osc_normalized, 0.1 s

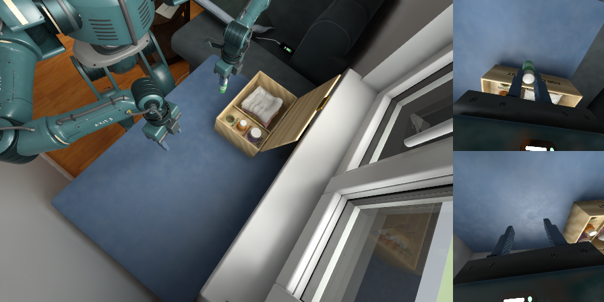R 452 -84 935, 20 8 -98, -38 93 0, 61. L 365 222 908, -1 0 -100, -21 98 0, 23. Base. Camera 693 -198 1576, -15 33 -93, 64 75 17

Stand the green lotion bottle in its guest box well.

[0.000, 0.000, 0.000, 0.000, 0.000, 0.000, -0.11, 0.095, -0.053, 0.046, 0.000, 0.000, 0.000, 0.66, 0.000, 0.000, 0.000]
